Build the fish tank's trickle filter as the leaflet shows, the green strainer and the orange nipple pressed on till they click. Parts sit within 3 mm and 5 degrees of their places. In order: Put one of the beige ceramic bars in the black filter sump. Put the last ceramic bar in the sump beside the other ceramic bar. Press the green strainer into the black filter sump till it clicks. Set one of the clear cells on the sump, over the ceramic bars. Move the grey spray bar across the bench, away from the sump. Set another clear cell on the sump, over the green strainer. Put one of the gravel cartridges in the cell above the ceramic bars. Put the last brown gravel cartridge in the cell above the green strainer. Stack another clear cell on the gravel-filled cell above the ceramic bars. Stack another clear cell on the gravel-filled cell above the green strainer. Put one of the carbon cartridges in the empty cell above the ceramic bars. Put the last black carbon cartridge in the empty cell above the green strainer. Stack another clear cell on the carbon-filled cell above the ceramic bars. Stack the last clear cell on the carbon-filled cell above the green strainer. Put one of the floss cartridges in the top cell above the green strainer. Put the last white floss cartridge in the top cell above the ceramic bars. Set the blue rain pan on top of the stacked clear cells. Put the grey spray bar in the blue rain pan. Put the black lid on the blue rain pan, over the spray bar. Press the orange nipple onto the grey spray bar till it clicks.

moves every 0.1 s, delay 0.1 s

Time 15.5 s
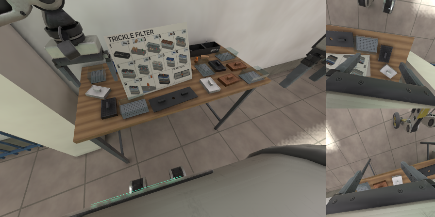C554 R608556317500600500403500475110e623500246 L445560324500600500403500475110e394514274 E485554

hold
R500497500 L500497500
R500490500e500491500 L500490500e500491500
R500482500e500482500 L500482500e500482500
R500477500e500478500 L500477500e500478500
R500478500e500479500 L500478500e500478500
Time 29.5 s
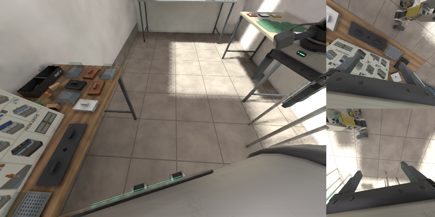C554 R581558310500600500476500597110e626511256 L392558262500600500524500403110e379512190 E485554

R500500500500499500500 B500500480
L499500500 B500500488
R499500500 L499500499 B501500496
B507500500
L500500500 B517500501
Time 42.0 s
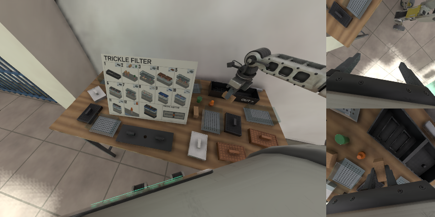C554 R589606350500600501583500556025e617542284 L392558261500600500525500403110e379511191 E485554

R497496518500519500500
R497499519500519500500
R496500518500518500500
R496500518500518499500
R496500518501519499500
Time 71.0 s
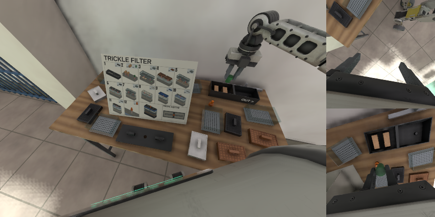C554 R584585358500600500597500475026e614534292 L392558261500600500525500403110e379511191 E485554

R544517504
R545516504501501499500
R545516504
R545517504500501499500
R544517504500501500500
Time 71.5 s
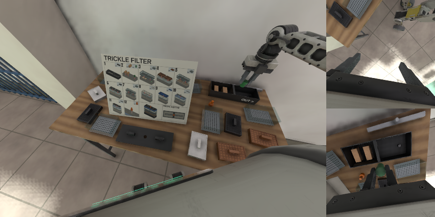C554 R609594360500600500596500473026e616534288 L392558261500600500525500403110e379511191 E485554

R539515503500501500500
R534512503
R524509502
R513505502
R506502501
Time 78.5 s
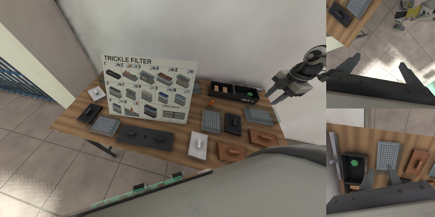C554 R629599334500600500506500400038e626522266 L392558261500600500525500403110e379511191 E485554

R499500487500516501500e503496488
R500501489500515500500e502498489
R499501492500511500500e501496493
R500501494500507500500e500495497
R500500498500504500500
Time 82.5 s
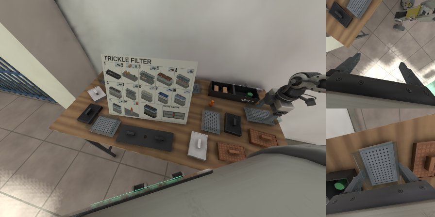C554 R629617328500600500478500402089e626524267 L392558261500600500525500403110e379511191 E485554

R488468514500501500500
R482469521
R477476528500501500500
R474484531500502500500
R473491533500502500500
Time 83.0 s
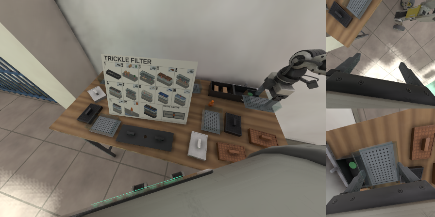C554 R620602338500600500476500403089e625524268 L392558261500600500525500403110e379511191 E485554

R472496535500502500500
R471499535500502500500
R471500534
R473500532500501500500e480513530
R476501528500502500500e481507526
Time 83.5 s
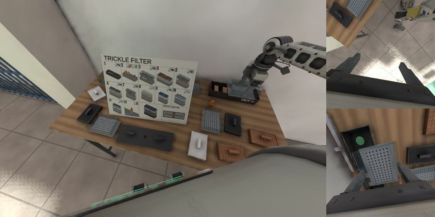C554 R605601357500600499473499404089e618535285 L392558261500600500525500403110e379511191 E485554

R483502520e486504517
R491502511e491504511
R496501505
hold
hold
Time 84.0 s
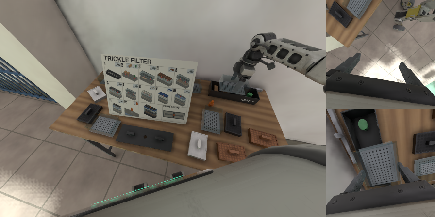C554 R598601365500600499472499404089e611538294 L392558261500600500525500403110e379511191 E485554

hold
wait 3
R497501504
R492503509
R487505514
R485506516
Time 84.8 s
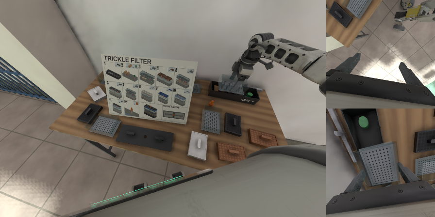C554 R597602367500600499471499404089e609539296 L392558261500600500525500403110e379511191 E485554

R487507514
R491508510
R495509505
R498510502
R500509500
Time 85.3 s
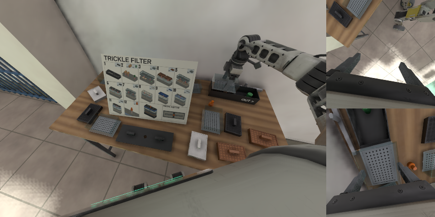C554 R591606373500600499471499404089e602542302 L392558261500600500525500403110e379511191 E485554

R500506500
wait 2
R500501500500500500500
hold
R500501500500500500514
hold
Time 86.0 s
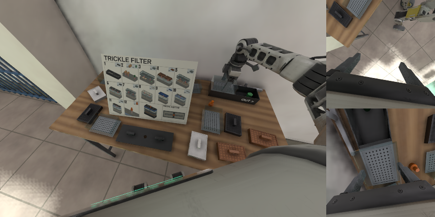C554 R591609373500600500472500404089e602543303 L392558261500600500525500403110e379511191 E485554

hold
hold
hold
R500496500
R500491500
R501482500
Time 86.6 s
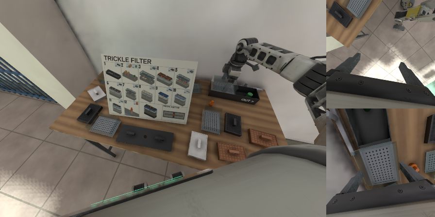C554 R591608373500600500471500404103e602543303 L392558261500600500525500403110e379511191 E485554

R503475499500498500500
R508473499500495498500
R514476498499492497500
R520485497499488496500
R525494497499485495500
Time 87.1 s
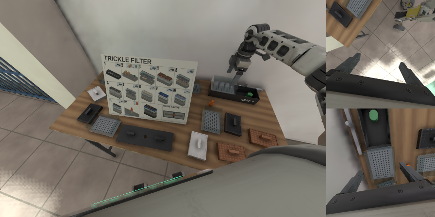C554 R596596372503600499481500402103e604538302 L392558261500600500525500403110e379511191 E485554

R525498498500484495500
R525499498500484495500
R525499499500484494500
R523500500501483494500
R522500500501483494500
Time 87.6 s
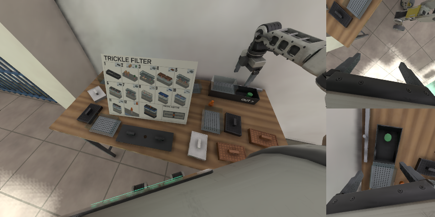C554 R609595371513599502511500401103e607536299 L392558261500600500525500403110e379511191 E485554

R521501501501484495500
R520502502501484495500
R519502502502484495500
R517502503503483495500
R517502504503483495500
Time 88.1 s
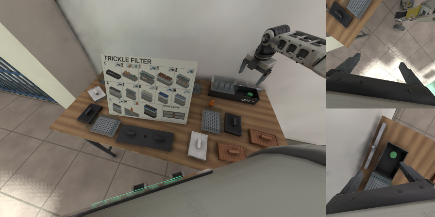C554 R620595372521597510542500409103e611535295 L392558261500600500525500403110e379511191 E485554

R516503505503484495500
R514504505503484495500
R513504506504484496500
R512505507504484496500
R511505507504484496500
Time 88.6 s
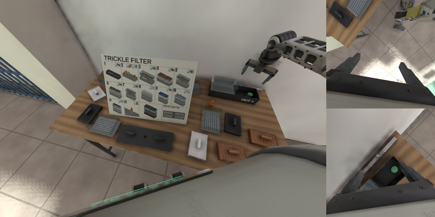C554 R629597375524594523568500427103e614535291 L392558261500600500525500403110e379511191 E485554

R509506508504483496500
R509506508505483497500
R508506509505484497500
R506507509505484497500
R504508510505484498500
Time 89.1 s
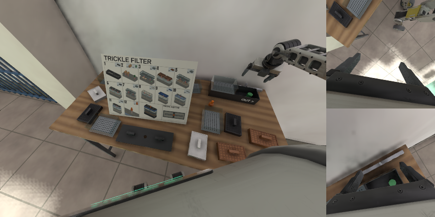C554 R633601379521590538587500451103e615536288 L392558261500600500525500403110e379511191 E485554

R504508509505485498500
R502507509504487499500
R501504506503491499500
R501502503502494499500
R501501501
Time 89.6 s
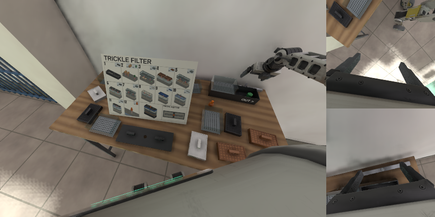C554 R635604384513587548596500473103e615538288 L392558261500600500525500403110e379511191 E485554

hold
hold
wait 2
R500510501500500500460
R500521501500500500460
R500531501500500500460
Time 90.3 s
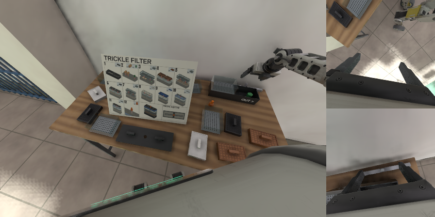C554 R635606384513586549597500474083e615539289 L392558261500600500525500403110e379511191 E485554

R501533500500500500477
R500524500
R500511500
R500504500
R500502500
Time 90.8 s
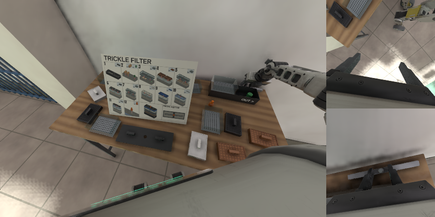C554 R635619384513586549597500475040e610546292 L392558261500600500525500403110e379511191 E485554

hold
R500501500
hold
hold
R500500500500500500460
hold
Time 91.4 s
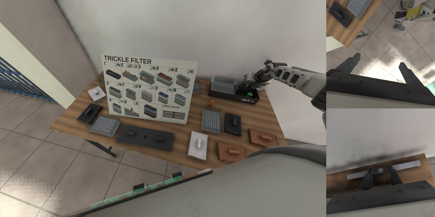C554 R635620384513586549597500475040e610546293 L392558261500600500525500403110e379511191 E485554

hold
hold
hold
hold
R500495500
R501490499
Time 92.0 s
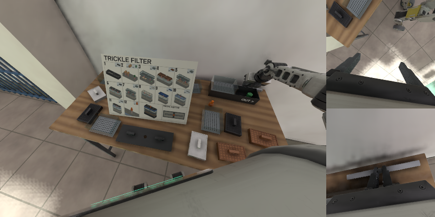C554 R635620384513587549597500475011e610546293 L392558261500600500525500403110e379511191 E485554

R505481497
R511475494500501500500
R519471488
R524472481500502500500
R524477473500502500500
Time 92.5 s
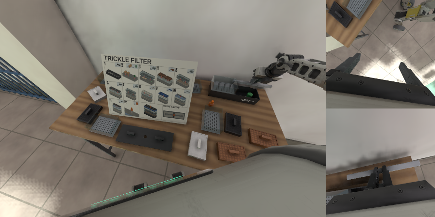C554 R641607380514586549596500473011e615540288 L392558261500600500525500403110e379511191 E485554

R520483467500502501500
R510490462500503501500
R499496458500503500500
R487500456499502500500
R478501458499502500500
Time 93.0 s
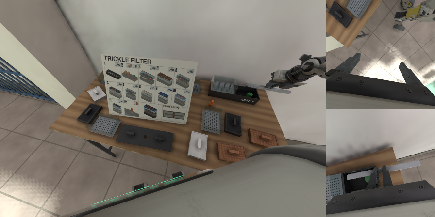C554 R646601360516586548595500468011e625526270 L392558261500600500525500403110e379511191 E485554

R471503461500503500500e504476473
R468505463e502482477
R466510466500501501500
R466516469499501501500
R468518474
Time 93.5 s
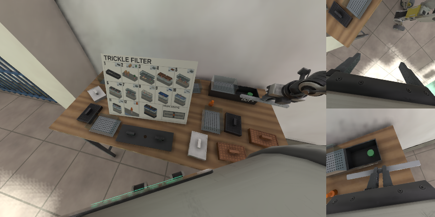C554 R630604340518586547594500465011e627514257 L392558261500600500525500403110e379511191 E485554

R472517479500502500500
R480513485
R488508491
R495503496
R498501499
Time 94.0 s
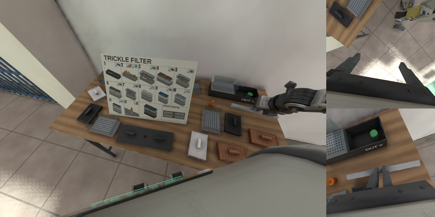C554 R619611331519586547593500463011e627514255 L392558261500600500525500403110e379511191 E485554

hold
R500500500
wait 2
R500509500
R501518500
R501519500
R500514500
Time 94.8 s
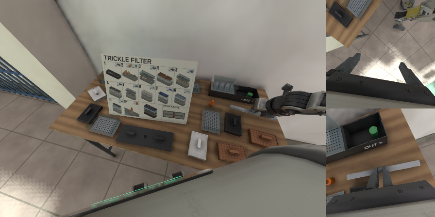C554 R619615331519586547593500463011e627516257 L392558261500600500525500403110e379511191 E485554

R500509499
R500506500
R500504500
hold
hold
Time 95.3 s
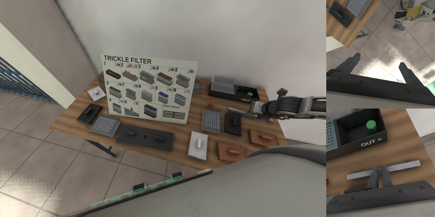C554 R619619331519586547593500463011e627519260 L392558261500600500525500403110e379511191 E485554

R500501499500500500523
hold
R500501500
hold
R500499500
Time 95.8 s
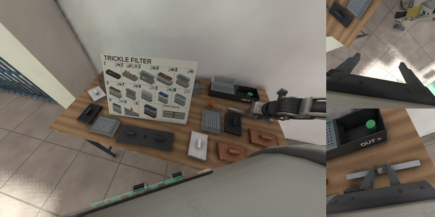C554 R619620331519586547593500463034e627519260 L392558261500600500525500403110e379511191 E485554

R500496500
R500491500
R498481501499501500500
R496473503499502500500
R489470508498505501500
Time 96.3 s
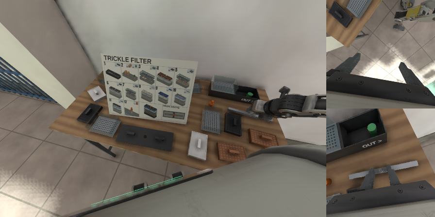C554 R618615331519586546593500462034e627517258 L392558261500600500525500403110e379511191 E485554

R482471514497509502500
R474476518495513503500
R469482521494515504500
R467486523494516504500
R467488524494516504500
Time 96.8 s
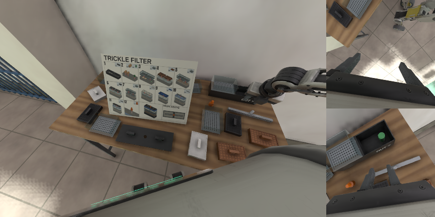C554 R607601339523590536584501446034e627520262 L392558261500600500525500403110e379511191 E485554

R466489523494516504500
R466491523495516504500
R466493523495517505500
R466494523496517505500e476516539
R465495524496516505500
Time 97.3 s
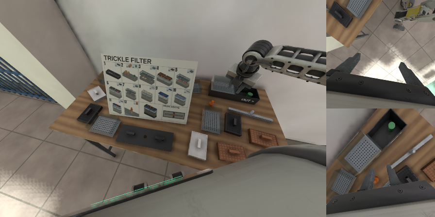C554 R589596352523595519563500423034e619534283 L392558261500600500525500403110e379511191 E485554

R465497524496516506500
R465499524497516506500
R465500524498516506500
R465502524498516507500
R465504524498516507500
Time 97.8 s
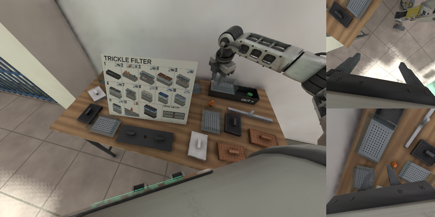C554 R570595365516598506537500407034e602541302 L392558261500600500525500403110e379511191 E485554

R464505524499516507500
R464507524499516507500
R468507523500514506500
R472507520500512505500
R480505514500509504500
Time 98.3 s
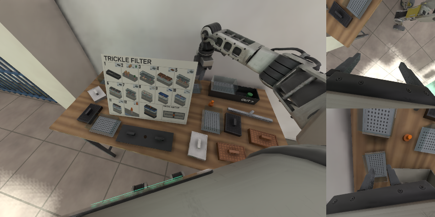C554 R551598378504600500508499400034e583544314 L392558261500600500525500403110e379511191 E485554

R488503509501506503500
R495502505
hold
hold
hold
hold
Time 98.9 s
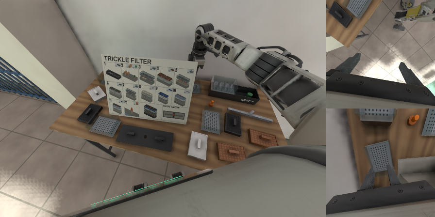C554 R545599383500600500498500400034e576545317 L392558261500600500525500403110e379511191 E485554

R500507500500500500540
R500514500499500500540
R500520500499500500540
R500524501500500500533
R500528500
